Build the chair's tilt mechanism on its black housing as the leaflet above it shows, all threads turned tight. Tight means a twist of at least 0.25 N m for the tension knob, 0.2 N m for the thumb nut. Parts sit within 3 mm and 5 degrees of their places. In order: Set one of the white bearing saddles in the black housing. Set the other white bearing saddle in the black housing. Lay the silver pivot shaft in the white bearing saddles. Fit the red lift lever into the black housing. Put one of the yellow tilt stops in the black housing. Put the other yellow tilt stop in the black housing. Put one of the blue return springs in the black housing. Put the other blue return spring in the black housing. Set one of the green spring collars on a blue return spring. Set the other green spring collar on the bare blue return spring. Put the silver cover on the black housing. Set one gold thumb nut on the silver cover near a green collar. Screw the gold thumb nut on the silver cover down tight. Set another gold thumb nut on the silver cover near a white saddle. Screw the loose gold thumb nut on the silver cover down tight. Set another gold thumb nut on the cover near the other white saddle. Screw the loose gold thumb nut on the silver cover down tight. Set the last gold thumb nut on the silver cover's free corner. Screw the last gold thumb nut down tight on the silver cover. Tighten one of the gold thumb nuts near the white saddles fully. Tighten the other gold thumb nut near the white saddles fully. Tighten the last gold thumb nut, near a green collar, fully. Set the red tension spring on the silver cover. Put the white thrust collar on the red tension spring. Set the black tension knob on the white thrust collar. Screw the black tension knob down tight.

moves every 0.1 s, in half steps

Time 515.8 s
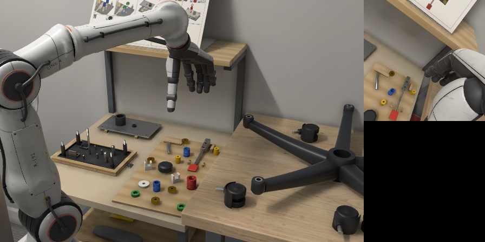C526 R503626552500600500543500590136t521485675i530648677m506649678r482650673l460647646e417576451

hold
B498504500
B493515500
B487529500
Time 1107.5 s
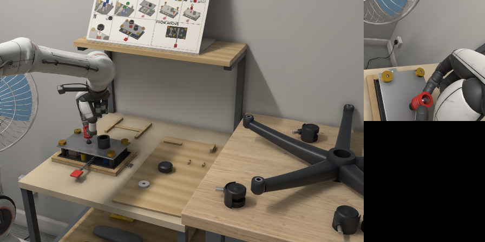C526 R423672581501600495460505591011t524543654i525587657m509564589r486561579l469559572e390576470

hold
hold
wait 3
R500502500
R500508500
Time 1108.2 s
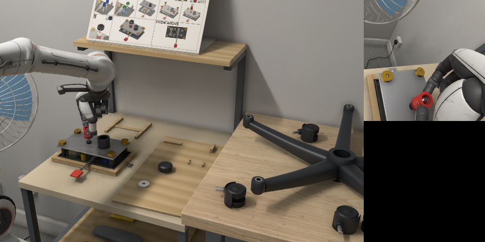C526 R423672581502600495460505592011t524543654i525587657m509564589r486561579l469559572e390576470

R500510500500500503500
R500510500
R501510498
R500510497
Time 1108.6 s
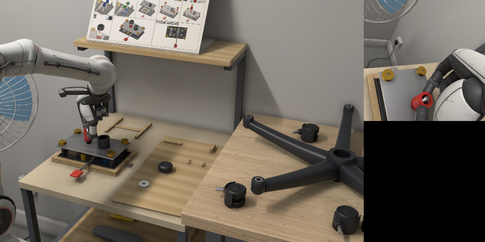C526 R423675581500600495460505591011t524543654i525587657m509564589r486561579l469559572e391576471

R500510500
R500510500
R500510497
R500510497
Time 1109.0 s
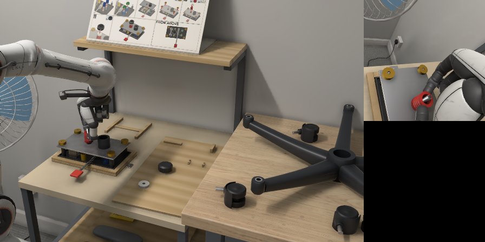C526 R423677581500600495460505592011t524543653i525587656m509564589r486561579l469559572e392576472

R500498497
hold
R500496497
hold
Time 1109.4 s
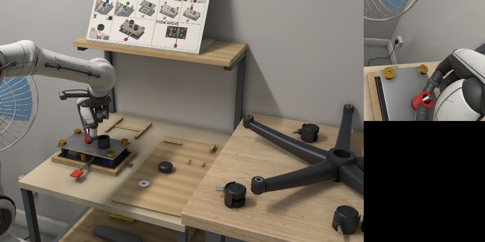C526 R423677581500600495460505591011t524543654i525587656m509564589r486561579l469559572e392576472

hold
hold
R500498497503500500500
R498494496506500500500
R500494494508500499500
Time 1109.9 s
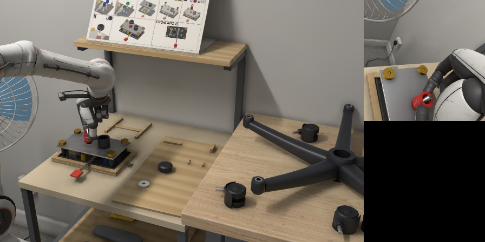C526 R423676581501600498460502592011t524543654i525587656m509564589r486561579l469559572e391576471

R500500497
R500508497
R500510500
R501508498
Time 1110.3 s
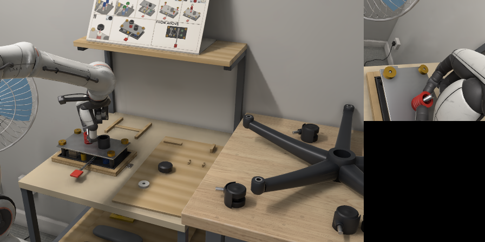C526 R423678581501600499460501592011t524543654i525587656m509564589r486561579l469559572e391576470

R501504498
R501500498502500501500
hold
hold
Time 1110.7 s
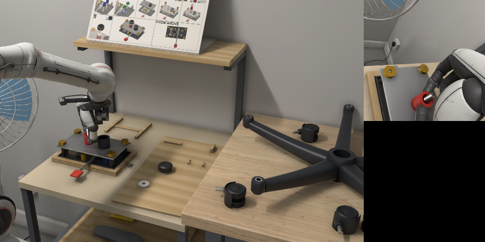C526 R423678581500600500460500592011t524543654i525587656m509564589r486561579l469559572e391576471

Rt501505498i501495498
Rt500502500i500498500
Rt500499500i500501500
Rt500499500
R498500499t500498499i500502499
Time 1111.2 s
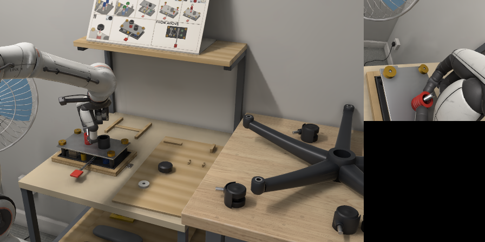C526 R423678581500600500460500592013t524542654i525589657m509564589r486561579l469559572e391576471

Rt500498500i500502500
Rt499494501i499507500m500499503r500499502l500499502
Rt499495501m500499508
Rt499498500m500497510r500497508l501497507
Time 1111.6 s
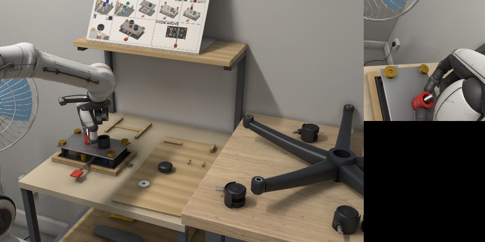C526 R423678581500600500460500592021t524537655i524595656m509563593r486560581l468559574e391576471

Rm500499510r500498506l501499504
Rt500501500m500500508l501498507
Rr500500503l501499506
Rm500500503
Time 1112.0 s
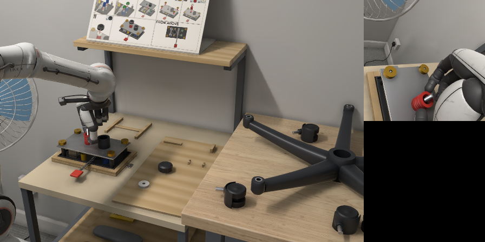C526 R423678581500600500460500592021t523537654i524596656m509562604r486558588l469556582e391576471

Rr500500503
Rr500500503
R501496498r500500503
R501478498r500500503
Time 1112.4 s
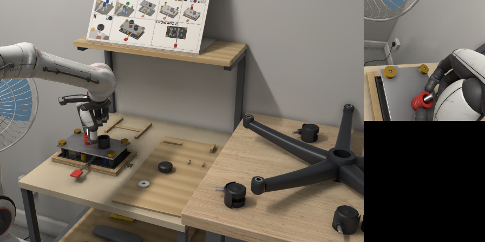C526 R423678581500600500460500592020t523537654i524596656m509561605r486558593l470556584e391576471

R500460497t500497500i500503500
R501452496t500496500i500504500
R509454489
R536466465
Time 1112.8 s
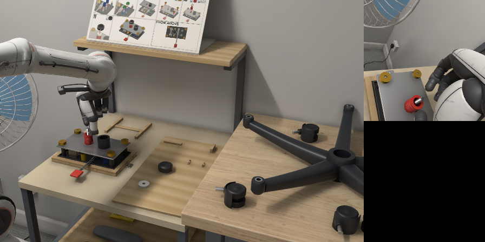C526 R425668579500600500460500592026t523534654i524600656m509561605r486558594l470556584e389575468

R563482438
R580504421502500501500
R582520418
R584526419500502500500
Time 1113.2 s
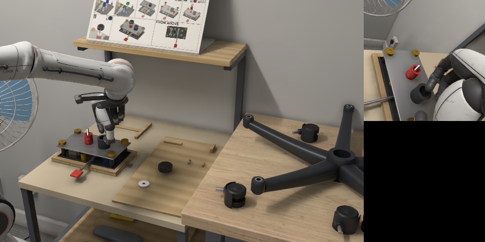C526 R442669563500600502460498592026t523533654i524600656m509561605r486558594l470556584e389575464

R585530418
R582530418
R582532418499500502500
R584534417500502500500
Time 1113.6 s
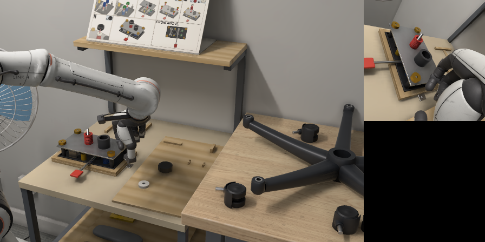C526 R460676546499600504461496592026t523533654i524600656m509561605r486558594l470556584e394576466

R582538418
R572546430498500499500
R557554444
R536552465
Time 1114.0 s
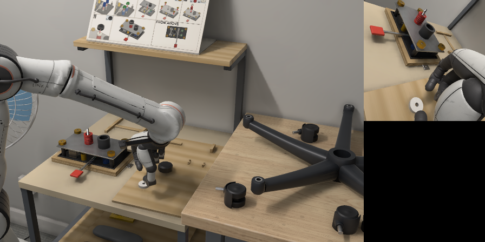C526 R474686532498600504461495592026t523533654i524600656m509561605r486558594l470556584e405578467

R515540486
R503522497
hold
R498498499
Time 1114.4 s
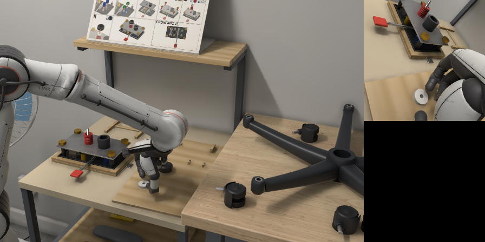C526 R475690531499600503461496592026t523533654i524600656m509561605r486558594l470556584e408579468

hold
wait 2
R497500500
hold
hold
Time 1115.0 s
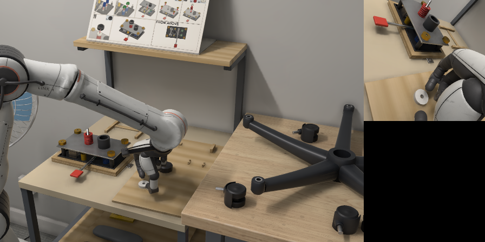C526 R475690531499600503461497592026t523533654i524600656m509561605r486558594l470556584e408579468

hold
R498500506
R494502513502500501500
R493508517
R492516515
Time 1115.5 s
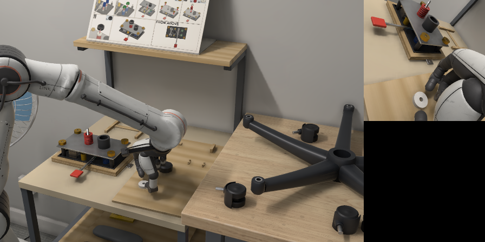C526 R474691533499600504461496592026t523533654i524600656m509561605r486558594l470556584e408579469

R495518509
R497512503500502500500
R500506500
hold
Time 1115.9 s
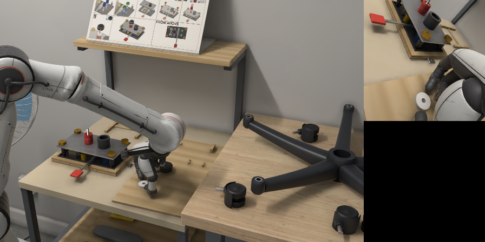C526 R474694535498600503462496592026t523533654i524600656m509561605r486558594l470556584e410579470

hold
R498498499t501506500i500497500
Rt501508500i500495500
Ri500495500
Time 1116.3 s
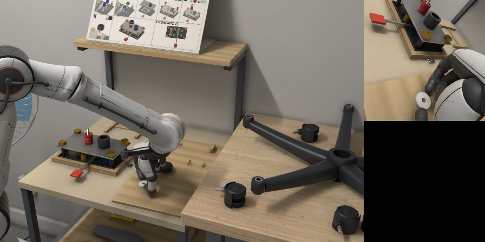C526 R474694535498600504462496592018t524540654i524596656m509561605r486558594l470556584e409579470

Ri500495500
Ri501495500
Ri501495500
Rt500501500i501495500
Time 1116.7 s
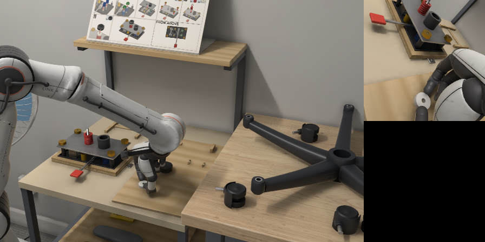C526 R474694535498600504462496592013t524541654i525590657m509561605r486558594l470556584e409579470

Rt500503500i500495500
Rt500500501i500499500
Rt500501499i500498499m500500499r500500499
Rm500500496r500500496l500501497
Rt500503499i500496499m500499495l501500496
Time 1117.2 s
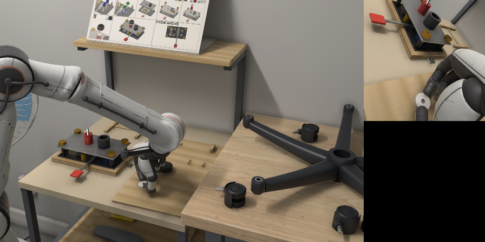C526 R474694535498600504462496592012t524542654i525589657m509562604r486558592l470556583e409579470

Rm500500495r500500496l501501496
Rm500500496r500500496l501501497
Rm500501497r500501496l500501497
Rm500501497
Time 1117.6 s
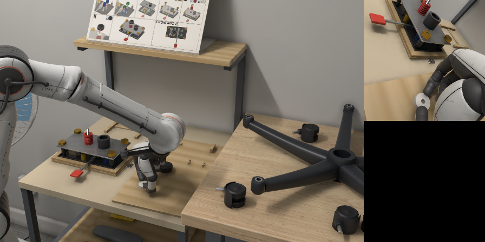C526 R474694535498600504462496592012t524542655i525588657m509562598r486558587l470557578e409579470

R498490499r500501498
R497480500
R492468506
R483460517
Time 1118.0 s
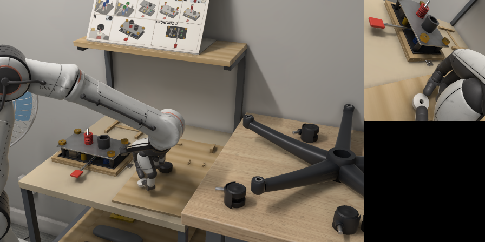C526 R473690535498600504462496592012t524542655i525588657m509562596r486559585l470557577e407579469

R459452541i500498499
R435450565502498501500
R421452577
R418454582m500500501r499500500
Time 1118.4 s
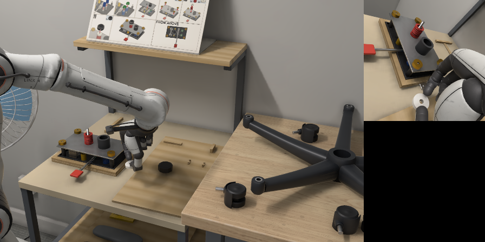C526 R461680548498600504461496592012t524542655i525588657m509562596r486559585l470557577e398576468

R416454583502498501500
R418454582
R418456582
R418456582504498501500
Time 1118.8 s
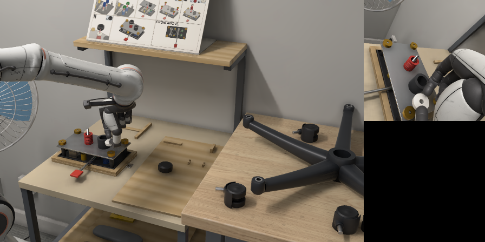C526 R443670566498600503461497592012t524542655i525588657m509562597r486558585l469557577e391576467

R420460579t501504499i501496499m500500499
R431468570
R451488550
R472504529
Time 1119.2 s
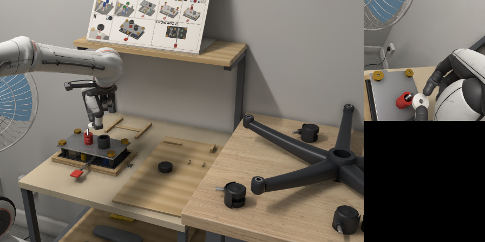C526 R428664581499600503460496591011t525542655i525588657m509562596r486558585l469557577e390576468

R488508511
hold
R501500498
hold
